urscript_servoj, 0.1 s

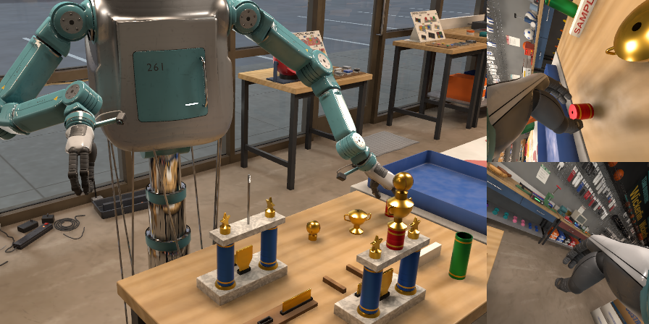R joints 4 43 -24 135 -6 -81 65, 423 -280 321, 34 -3 -94, 88 -34 33, 34, tips 15 22 124, 21 71 125, 4 72 125. L joints -4 59 -35 70 -2 -44 70, 272 648 68, -26 43 -86, -86 -50 0, 49, tips 15 -15 124, 21 -79 125, 4 -79 125. Torso joints 518. Base. Camera 1491 -384 781, -85 37 -36, 39 92 1
servoj([0.0712, 0.7569, -0.4272, 2.3500, -0.1001, -1.4125, 1.1286]) # right
rq_move(165) # right
set_thumb([0.015, 0.022, 0.124]) # right
set_index([0.021, 0.071, 0.125]) # right
set_middle([0.004, 0.072, 0.125]) # right
servoj([-0.0643, 1.0269, -0.6098, 1.2149, -0.0337, -0.7637, 1.2131]) # left
rq_move(125) # left
set_thumb([0.015, -0.015, 0.124]) # left
set_index([0.021, -0.079, 0.125]) # left
set_middle([0.004, -0.079, 0.125]) # left
set_torso([0.518])
set_base([0.000, 0.000, 0.0000])

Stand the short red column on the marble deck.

servoj([0.0701, 0.7576, -0.4266, 2.3510, -0.1001, -1.4124, 1.1291]) # right
set_thumb([0.014, 0.022, 0.124]) # right
servoj([-0.0058, 0.9600, -0.6197, 1.0547, -0.0658, -0.6662, 1.1908]) # left
rq_move(124) # left
